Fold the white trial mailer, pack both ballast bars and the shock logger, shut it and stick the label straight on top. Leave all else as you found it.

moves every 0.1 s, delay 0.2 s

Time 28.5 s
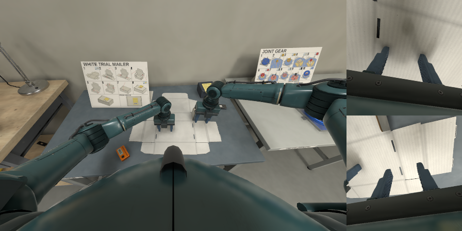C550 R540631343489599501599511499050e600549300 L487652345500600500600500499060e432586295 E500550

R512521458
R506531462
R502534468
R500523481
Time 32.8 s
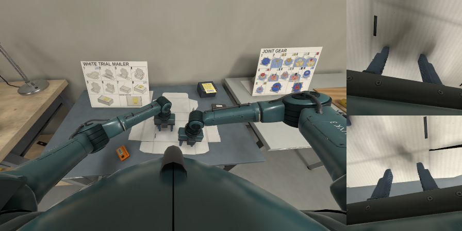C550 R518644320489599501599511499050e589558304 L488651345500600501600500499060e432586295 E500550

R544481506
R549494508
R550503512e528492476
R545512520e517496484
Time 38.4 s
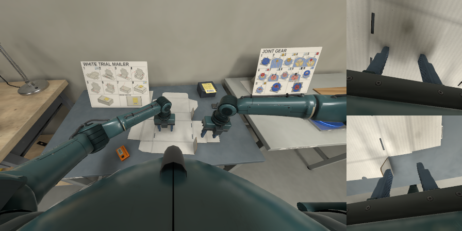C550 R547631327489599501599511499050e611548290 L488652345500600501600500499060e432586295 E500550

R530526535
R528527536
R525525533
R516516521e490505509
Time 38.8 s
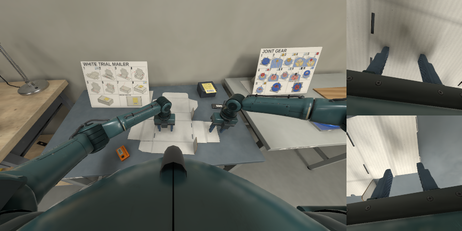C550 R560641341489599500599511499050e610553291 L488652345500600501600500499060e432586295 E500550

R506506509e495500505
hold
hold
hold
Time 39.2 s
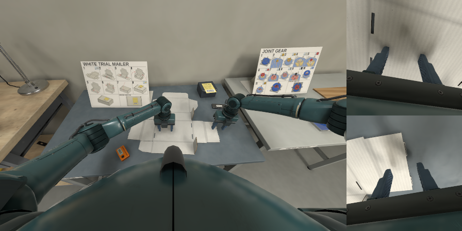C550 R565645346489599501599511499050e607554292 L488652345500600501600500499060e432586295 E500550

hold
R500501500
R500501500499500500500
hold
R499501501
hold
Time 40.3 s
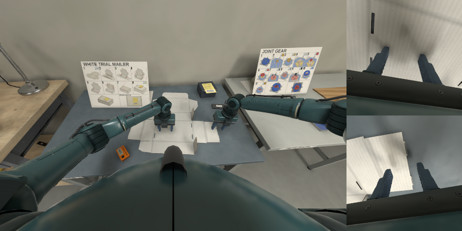C550 R563648345489599500599511498050e606556293 L488652345500600501600500499060e432586295 E500550

R493507501
R489507501
R488507501
R487505501
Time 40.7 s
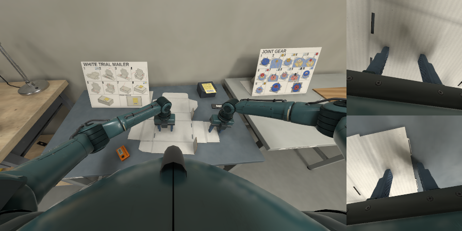C550 R561651345492600501600508496051e604558295 L488652345500600501600500499060e432586296 E500550

R486499501
R488492501
R490484501
R487478501
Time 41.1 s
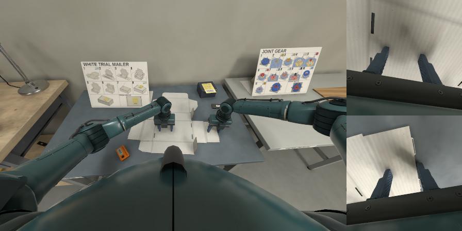C550 R559651345493600500600507496051e603558295 L488652345500600501600500499060e432586295 E500550

R482476502
R477476502e498487505
R471478502
R470483502
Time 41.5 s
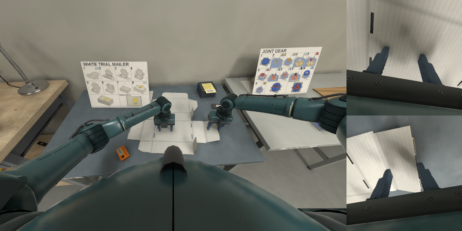C550 R556642345492600500600508496052e604552296 L487652345500600501600500499060e431586295 E500550

R492490501
R520499500
R536517499
R531532499
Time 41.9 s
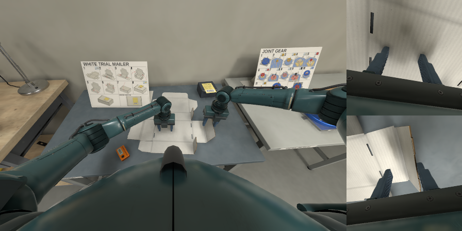C550 R550634345491600500600509497050e603550297 L488651345500600501600500499060e432586295 E500550

R516538500
R502531502e492513503
R489512502e491505506
R482494502e494496506
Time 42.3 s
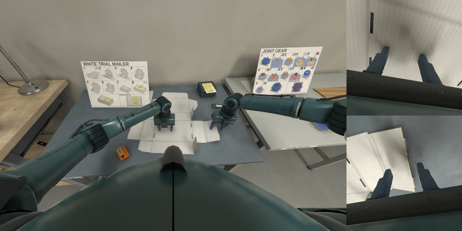C550 R561647344490599500599510497050e606556293 L488651345500600501600500499060e432586295 E500550

R478483502501500503500e498492504
R478481502500500505479
R476486502500500503500
R478495501500500497465
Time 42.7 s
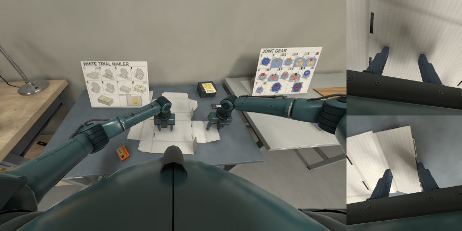C550 R556644345488599501599512496051e604554295 L487652345500600501600500499060e432586295 E500550

R486501501499500494500
R491505501499499494471
R497508500499500493500
R501506501500500493500
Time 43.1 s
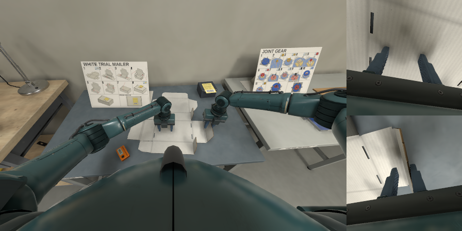C550 R549640345493600501600507496016e600553299 L488652345500600501600500499060e432586296 E500550

hold
R501499501500500498500
R496485501500500496500
R488471502500500492500
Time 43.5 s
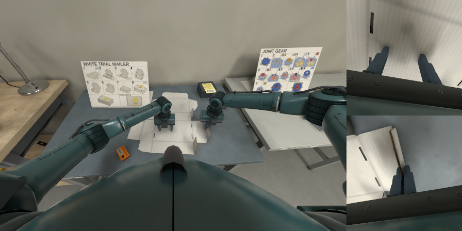C550 R548642345500600500600500497002e597553300 L488652345500600501600500499060e432586295 E500550

R476465502500500490500e478479516
R466468503500500491500e468482519
R456476503500499492500e460489519
R453487503500499494500e456496517
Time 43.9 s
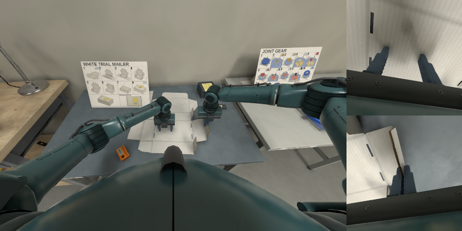C550 R542630345512599500599488496002e589545306 L487651345500600501600500499060e432586295 E500550

R461498503500500497500e463501512
R475505503500500499528
R492507502
R506503501500500503540
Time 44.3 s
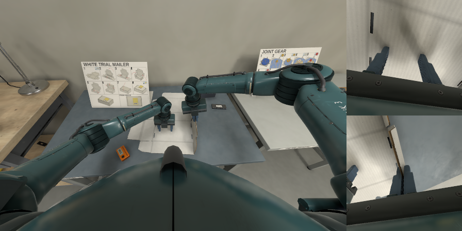C550 R528624346522597499597478496002e575544311 L488652345500600501600500499060e432586295 E500550

R521493500501500506533
R530485500501500508534 L497509498499499500490
R519479501500500508500 L490495503499500500500
R498478502500500507500 L482479510499502500500
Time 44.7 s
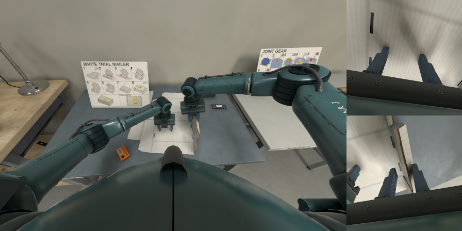C550 R531623345519598500598481496040e583543309 L488652345500600501600500499060e432586295 E500550

R474490501500499508500 L474469520500502498500
R462506501500500509500e484508506 L469473523500502497500
R464524501500500507500e479515507 L465483525500501496500
R473535501500500505500e479520506 L463490527500500495500
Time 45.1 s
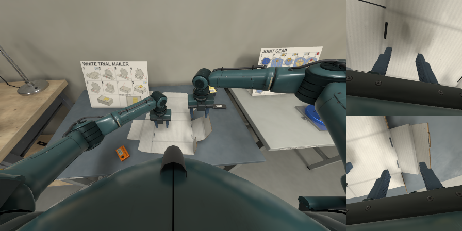C550 R528617345506600500600494497060e584543308 L479643350502600500600498497050e425581297 E500550

R483542500 L463495529500500495500
R489544500 L466498530500500495500
R492543500 L476509530500500497500
R493540500 L486519530
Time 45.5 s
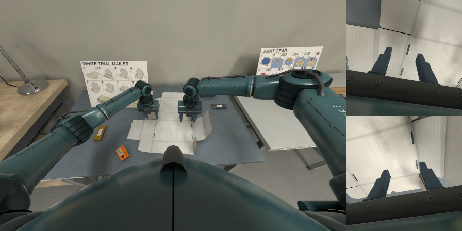C550 R518631346501600500600499496060e576552309 L464639361508600500600492496050e420577298 E500550

R495528500 L494519521500500500500
R498513500 L498509510
hold
hold
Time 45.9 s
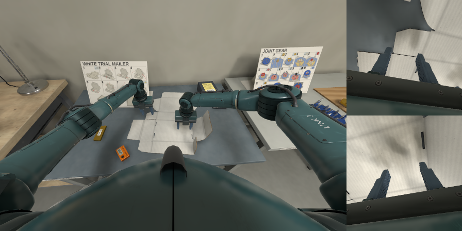C550 R515645345501600500600499497060e571559309 L458645371511599499599489496050e429574301 E500550

hold
hold
hold
R501499500
hold
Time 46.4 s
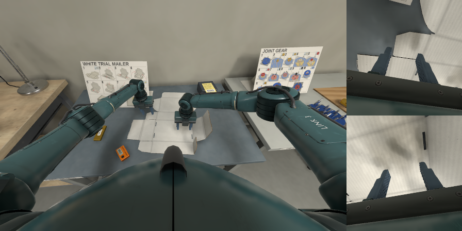C550 R515646346501600500600499497060e571559309 L458645372510599500599490496050e430574302 E500550

hold
R500502500 L500502500
R499509500 L499511498
R499516499e494507499 L498520497
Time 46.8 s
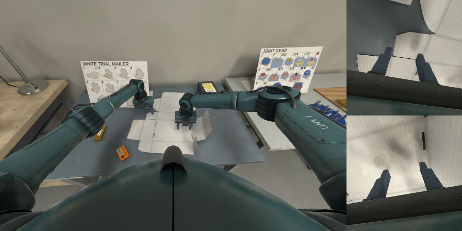C550 R515645346501600500600499497060e571559309 L458645372510599500599490496050e430574302 E500550

R498520499e492508499 L499520498
R498519500 L502513499
R499513500 L506506500
L510505500
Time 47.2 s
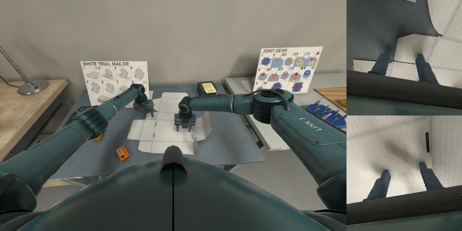C550 R514651346500600501600500497060e569562309 L458651372510599500599490496050e433576302 E500550

L511505500
L511504500
L509497500
L509490500
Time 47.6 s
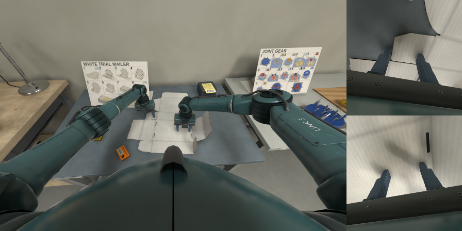C550 R515651347500600501600500497060e569562309 L459651372508600500600492497051e435575303 E500550

R500513499500500500500 L512480500
L517474500
L527471499
L537472499e505490505
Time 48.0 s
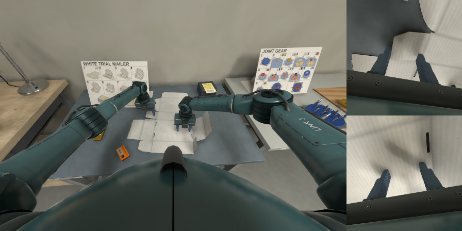C550 R515651347500600501600500497060e569562309 L461644372508600500600492497051e431574303 E500550

L547481498
L552495498499501497500
L549511498
L541524498500500498490
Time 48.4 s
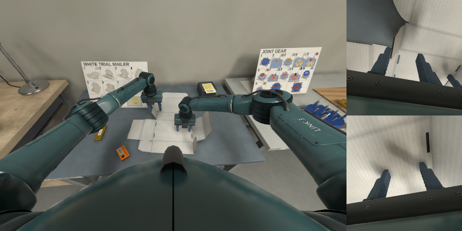C550 R515651347500600501600500497060e569562310 L474634371509600500600491497050e434571305 E500550

L524534499503499499500
L508540500506499499500
L501533502509499499500
L497526502509499499500
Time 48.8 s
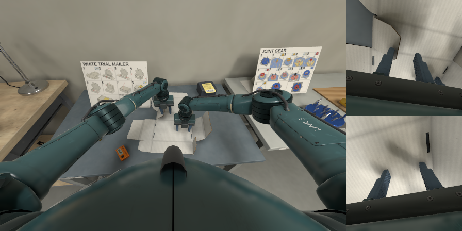C550 R514651346500600501600500497060e569562309 L489644370510599505599490496040e447574304 E500550

L496516502506499500500
L496509502501500500500
L490495502493501500500
L482477502487502500511
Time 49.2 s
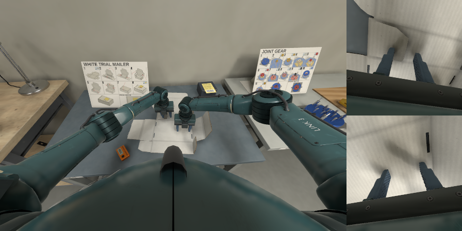C550 R514651347500600501600500497060e569562310 L489649371511598513599489496039e444578302 E500550

L477462503489501500500
L474458500
L471467490498500500500e452497498
L470477479
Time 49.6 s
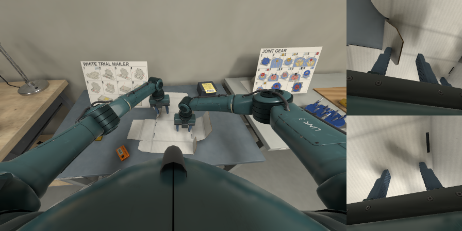C550 R514651346500600501600500497060e569562309 L481638370510599501599490497050e443573304 E500550

L472491467
L475500460
L477506457
L477507456
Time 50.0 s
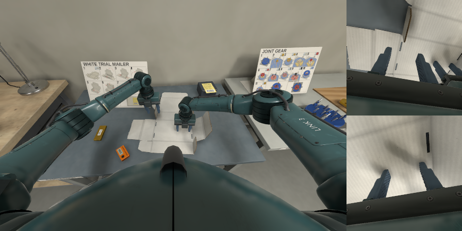C550 R514651346500600501600500497060e569562309 L468630357511599500599489496050e417576298 E500550

L477507455
L478508456
L482514458
L487523459
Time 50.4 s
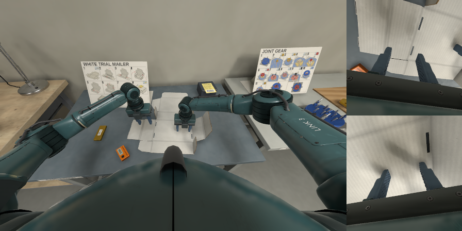C550 R514651347500600501600500497060e569562309 L459632338511599500599489497050e400580285 E500550

L492532462
L496534468e488507479
L499523481
L500509494500500501500
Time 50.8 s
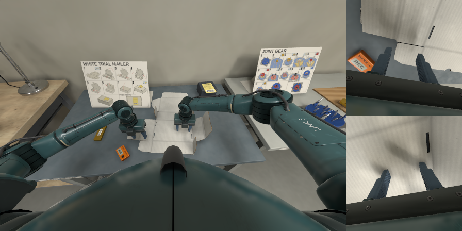C550 R514651347500600501600500497060e569562309 L455641324511599500599489497050e393583276 E500550

L500502501
hold
hold
hold
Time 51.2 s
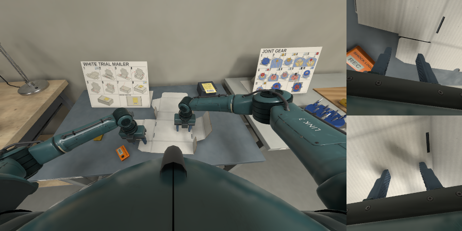C550 R514651346500600501600500497060e569562309 L455645320510599500599490497050e391584273 E500550

L500501502
L500502503
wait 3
L502511501
L504520501499501500500
